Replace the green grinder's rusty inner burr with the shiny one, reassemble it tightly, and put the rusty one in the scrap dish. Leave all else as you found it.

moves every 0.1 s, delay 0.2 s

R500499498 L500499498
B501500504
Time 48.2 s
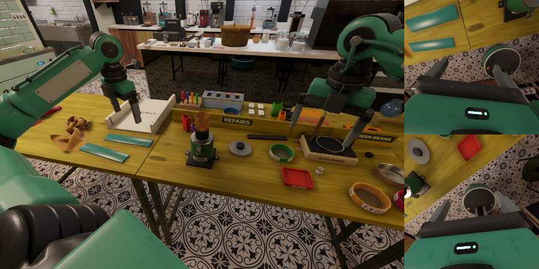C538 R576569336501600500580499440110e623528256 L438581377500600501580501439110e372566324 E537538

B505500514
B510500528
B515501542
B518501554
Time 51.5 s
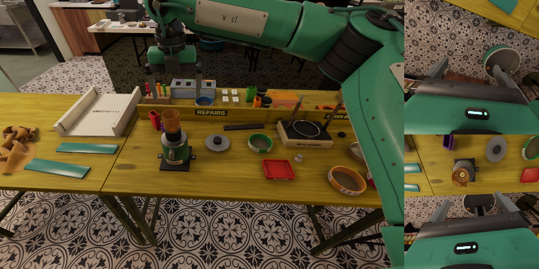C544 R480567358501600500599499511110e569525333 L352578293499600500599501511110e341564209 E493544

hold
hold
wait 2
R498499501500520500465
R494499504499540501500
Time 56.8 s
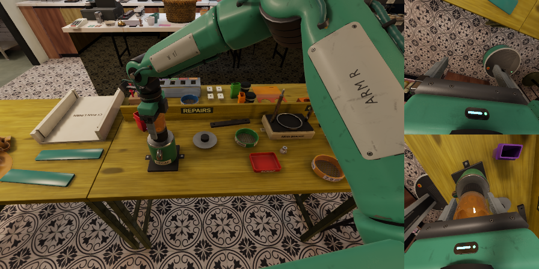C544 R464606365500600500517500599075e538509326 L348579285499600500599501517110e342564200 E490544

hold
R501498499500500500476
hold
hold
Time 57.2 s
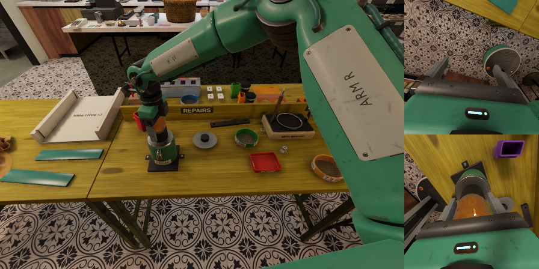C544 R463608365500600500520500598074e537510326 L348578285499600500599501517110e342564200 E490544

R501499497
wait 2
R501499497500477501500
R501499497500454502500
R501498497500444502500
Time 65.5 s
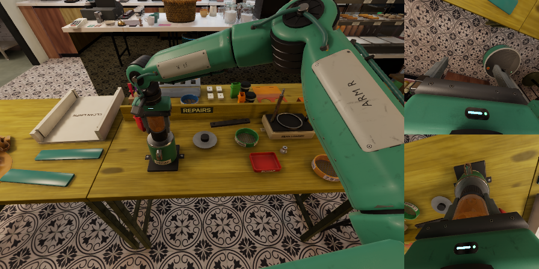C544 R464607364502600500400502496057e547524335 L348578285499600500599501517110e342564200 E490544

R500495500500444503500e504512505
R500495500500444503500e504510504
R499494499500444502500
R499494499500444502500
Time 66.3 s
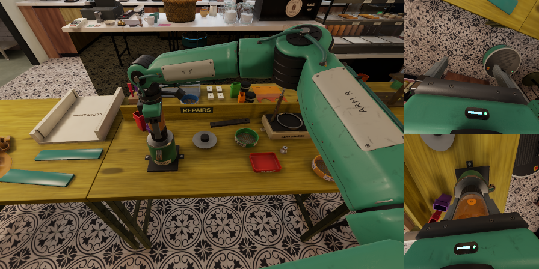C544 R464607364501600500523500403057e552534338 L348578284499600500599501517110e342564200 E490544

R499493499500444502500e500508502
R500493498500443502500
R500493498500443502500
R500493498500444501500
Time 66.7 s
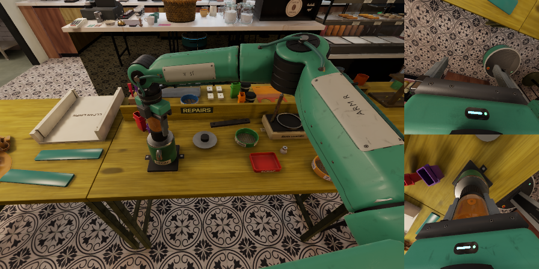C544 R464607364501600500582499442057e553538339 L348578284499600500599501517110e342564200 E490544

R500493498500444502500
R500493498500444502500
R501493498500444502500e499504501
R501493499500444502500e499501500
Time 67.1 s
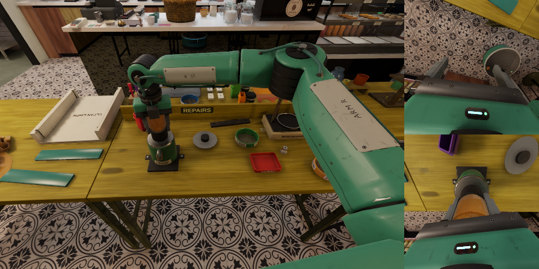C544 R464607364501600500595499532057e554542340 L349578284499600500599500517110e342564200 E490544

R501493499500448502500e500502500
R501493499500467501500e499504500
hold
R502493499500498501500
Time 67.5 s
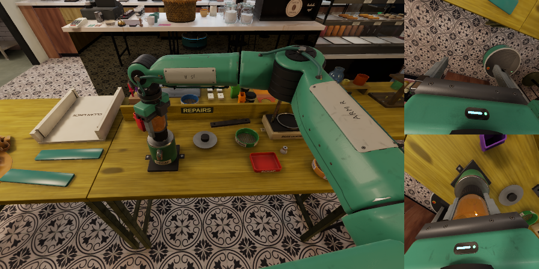C544 R463607364501600500551500586057e554544341 L349578284499600500599500517110e343564200 E490544

hold
hold
R502495499
R502496499500504501512
R502497499500524500500
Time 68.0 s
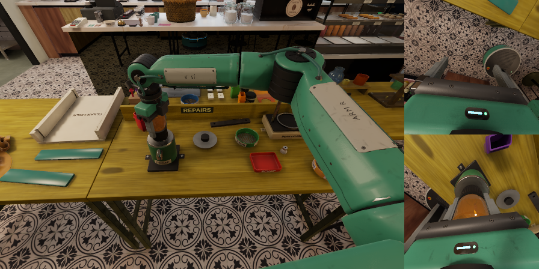C544 R463607364501600500541500591057e554544341 L349578284499600500599500517110e343564200 E490544

R502497499500544500500
R501501499500554500500
R500501499499556500500
R501500499499556499500e496492498
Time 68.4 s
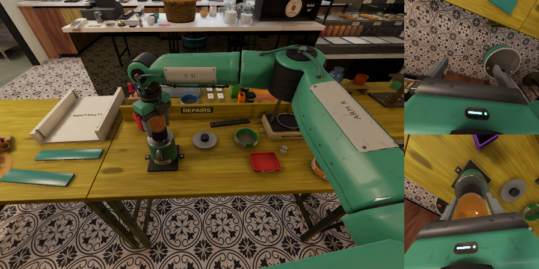C544 R463606365500600500569500573069e554543341 L348578285499600500599501517110e342564200 E490544

R501499499500556499500
R501499498500556499500
R502500498500556500500
R501499499500556500500
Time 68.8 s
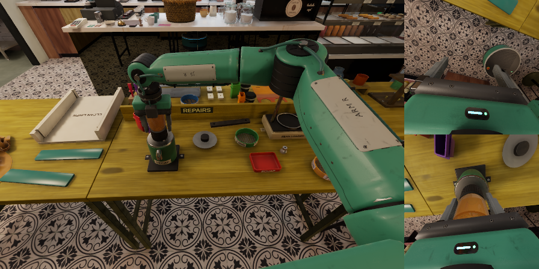C544 R463606365500600500600500498069e553540340 L348578285499600500599501517110e342564200 E490544

R501499500499556500500
R501499499499556499500e495490497
R502499499500556499500
R501499499500556499500
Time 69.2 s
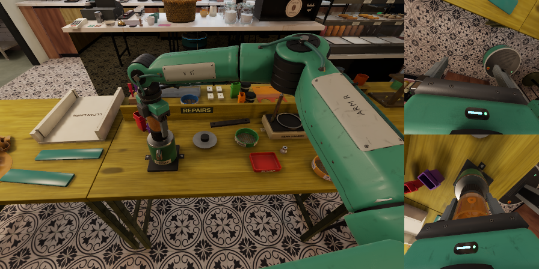C544 R463607365500600500566500425069e553538340 L348578285499600500599501517110e342564200 E490544

R501499498500556500500
R501499499500555500500
R501499499500555499500
R501499499500556499500e492489496
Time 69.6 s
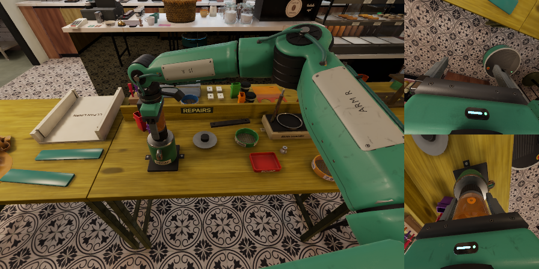C544 R463607365500600500499500400069e552533339 L348578285499600500599501517110e342564200 E490544

R501499499500556499500
R502499499500556499500
R501499499500556500500
R501499499500556500500e492487494
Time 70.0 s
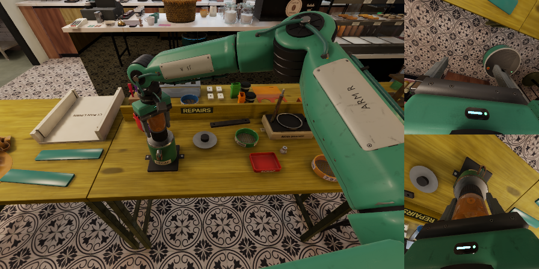C544 R463607364500600500420500441069e550529337 L348578285499600500599501517110e342564200 E490544

R501499499499556499500
R501499499499556499500
R501499499500556499500
R502499498500556499500
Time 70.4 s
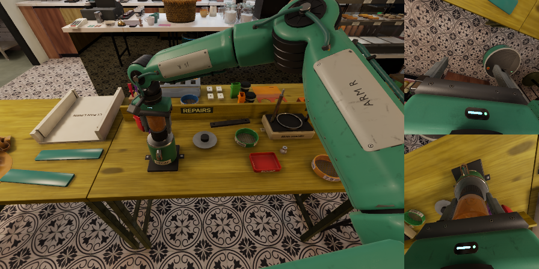C544 R463607365500600500402500519069e548523335 L348578285499600500599501517110e342564200 E490544

R502499498500556499500
R501499499500556499500e486486490
R501499499500548499482
R501499499500510500500
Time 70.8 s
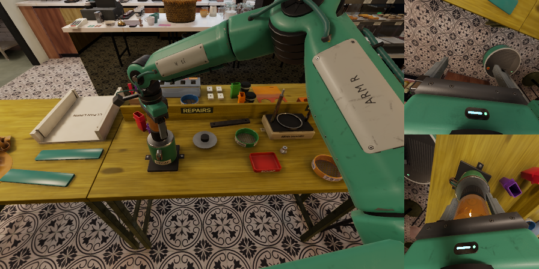C544 R463607364500600500449500586069e545517332 L348578285499600500599501517110e342564200 E490544

R501499500500469501500
R501499498499448501500
R501498498499443501500
R501498498500442501500
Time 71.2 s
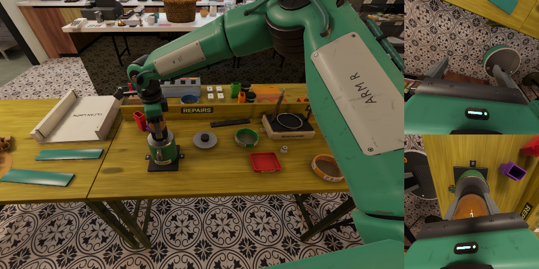C544 R463606365500600501465499594058e543515330 L349578285499600500599500517110e342564200 E490544

R501498499500443502500
R501498499499444502500e506515507
R501497499499444502500
R500496499500444502500
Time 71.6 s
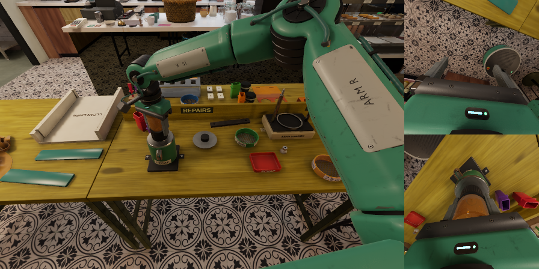C544 R464607364501600501407501536058e547522334 L348578285499600500599501517110e342564200 E490544

R500496499499444502500
R500495499499444502500
R500495499499444503500
R500494499499444503500e505512505
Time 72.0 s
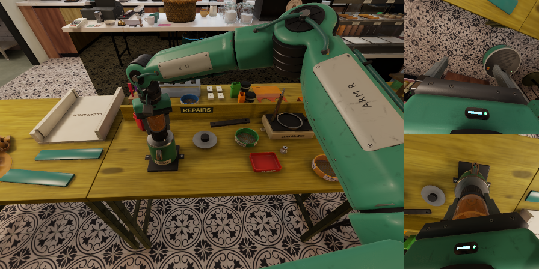C544 R464606364502600501410502456058e549527336 L348578285499600500599501517110e342564200 E490544

R500494499499444503500e504511504
R499493499498444503500e503512504
R499493499498444502500e502514504
R499493499498444502500e502511503
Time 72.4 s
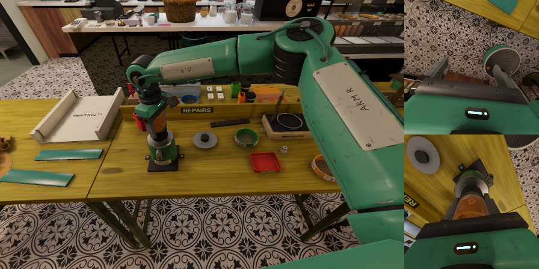C544 R464607364502600502472502404058e551532338 L348578284499600500599501517110e342564200 E490544

R500493499498444502500
R500493499498444501500
R500493499499444501500
R500493499499444501500
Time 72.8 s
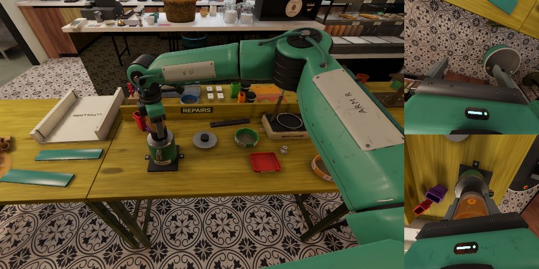C544 R464607364501600501552501415058e553536339 L348578284499600500599501517110e342564200 E490544

R500492498499444501500
R500492498499444501500e498506501
R500492499499444501500e498503500
R501492499500444501500
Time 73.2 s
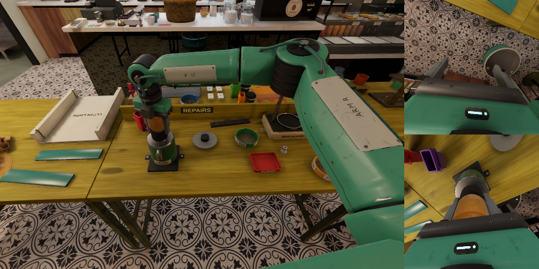C544 R464607364501600501598500481058e554541340 L348578284499600500599501517110e342564200 E490544

R501492499500444501500
R501492499500444501500
R501492499500447502500
R501492499500467502500
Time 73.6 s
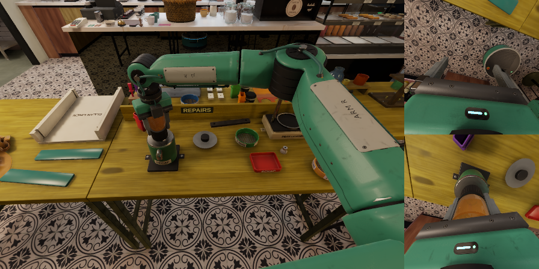C544 R464607364501600500580499560058e554543341 L349578284499600500599500517110e343564200 E490544

R501492499500488501500
hold
hold
R501494499
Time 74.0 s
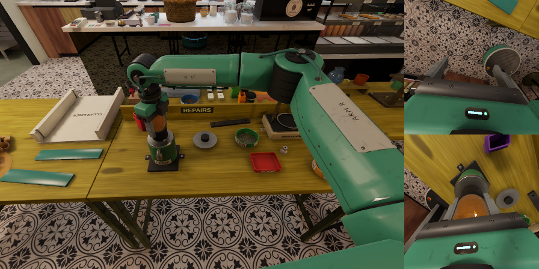C544 R463607364501600500542499591058e554545341 L349578284499600500599500517110e343564200 E490544

R501496499499504501511
R501496499499523501500
R502497499500544501500e499493499
R502502499499554500500
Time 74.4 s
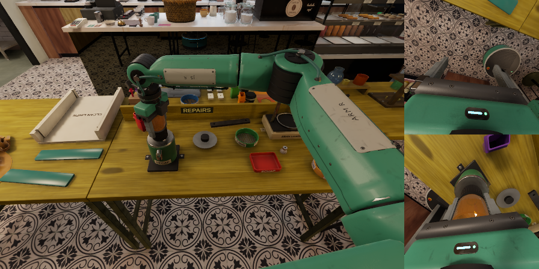C544 R463606364501600500547499588068e554545341 L349578284499600500599501517110e342564200 E490544

R501502499499556500500
R501500499499556500500
R501499498500556499500
R502499498500556499500
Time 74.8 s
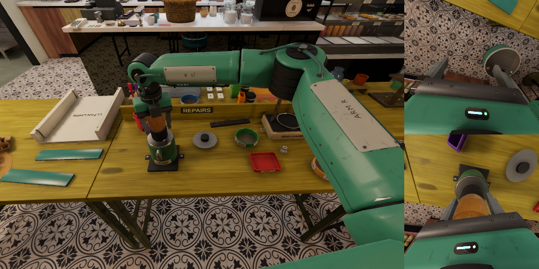C544 R463606365500600500596500529069e554543341 L348578285499600500599501517110e342564200 E490544

R501499498500556500500e497491498
R501500499499556500500
R501499499499555500500
R501499500500556499500
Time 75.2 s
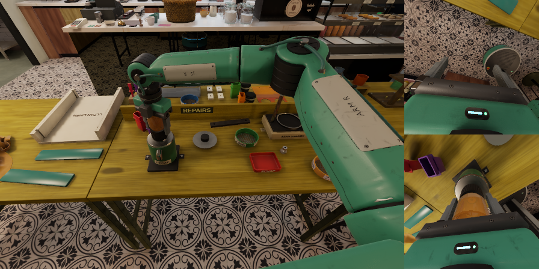C544 R463606364500600500591500458069e554539340 L348578285499600500599501517110e342564200 E490544

R502499499500556499500
R501499499500556499500e496491497
R501499499500556500500
R501499499500556500500
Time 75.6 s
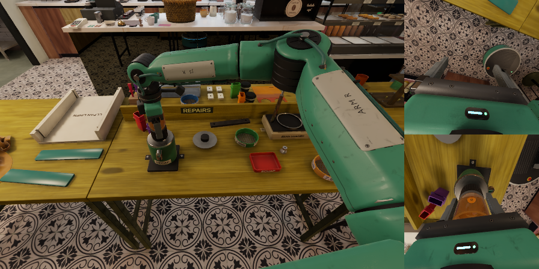C544 R463606364500600500521500402069e553536340 L348578285499600500599501517110e342564200 E490544

R502499499500555499500e495489496
R501499499499555499500
R501499498500556499500
R501499499500556499500
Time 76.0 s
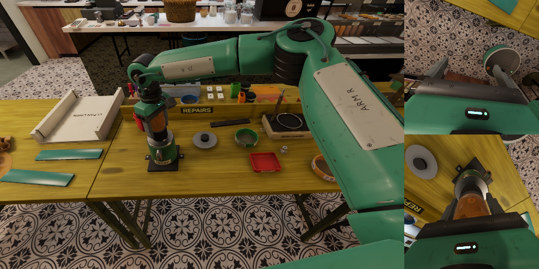C544 R463606365500600500442500418069e552532338 L348578285499600500599501517110e342564200 E490544

R501499499500556500500
R501499499500556500500e492487494
R502499498500556499500
R501499499500556499500
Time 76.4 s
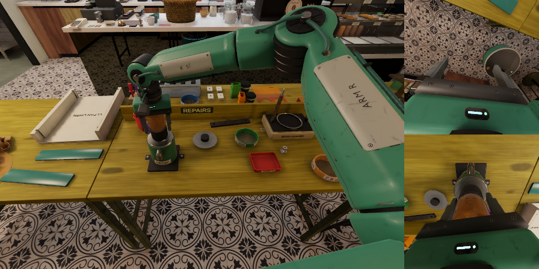C544 R463606365500600500401500488069e550527336 L348578285499600500599501517110e342564200 E490544

R501499499499556499500
R501499499499556499500
R501499499500555499500
R501499499500555499500
